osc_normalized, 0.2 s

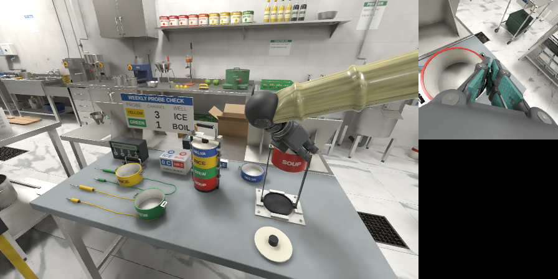R 557 -352 271, 17 -76 -63, -97 -24 3, 5. Head -6 26. Camera 142 -10 530, 89 -9 -44, -10 -99 0

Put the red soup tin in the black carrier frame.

[0.000, -0.001, -0.024, 0.000, 0.000, 0.000, 1.00, 0.000, 0.000]
